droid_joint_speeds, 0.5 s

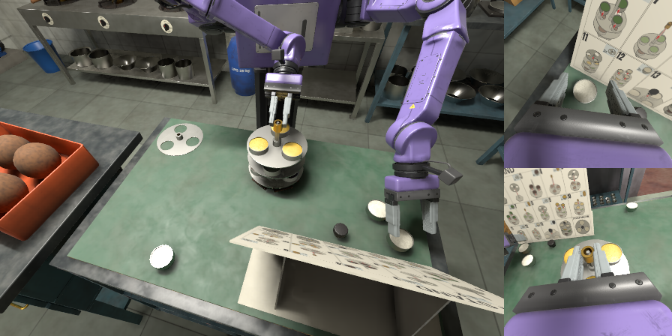R joints 126 15 61 124 -93 -102 -24, 499 -40 211, 85 -16 -50, -19 -98 0, 23. L joints 114 23 32 74 -98 -29 -96, 745 255 91, 71 6 -70, 8 -100 0, 72. Torso joints 690. Camera 979 -84 613, -63 -4 -78, -1 100 -5

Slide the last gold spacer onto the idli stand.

[-0.09, -0.07, -0.09, -0.02, -0.11, 0.00, 0.10, 1.00, 0.00, 0.00, 0.00, 0.00, 0.00, 0.00, 0.00, 0.23, 0.000]
